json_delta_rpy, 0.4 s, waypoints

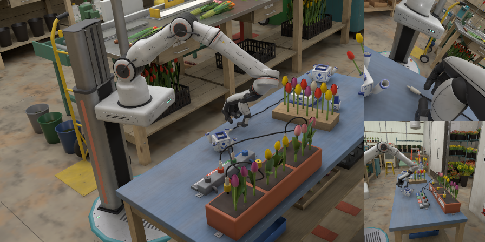R 551 53 29, -10 -11 -99, -93 37 5, 11, tips 24 44 154, 25 90 156, 9 61 105, -14 57 94, -30 56 85. Base. Camera 1178 -1551 997, -43 77 -47, 89 44 -11

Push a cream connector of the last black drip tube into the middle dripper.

{"arm": {"position": {"x": -21.3, "y": -12.4, "z": -25.2}, "rotation": {"roll": 0.5, "pitch": 0.0, "yaw": -2.0}, "thumb": {"thumb_x": 0.2, "thumb_y": -0.7, "thumb_z": 0.1}, "index": {"index_x": -0.8, "index_y": 0.5, "index_z": 0.0}, "middle": {"middle_x": 0.0, "middle_y": 0.1, "middle_z": 0.2}, "ring": {"ring_x": -0.1, "ring_y": -0.1, "ring_z": -0.8}, "little": {"little_x": 0.4, "little_y": 0.0, "little_z": 0.2}}, "base": {"forward": -0.1, "left": -0.1, "turn_left": 0.0}}
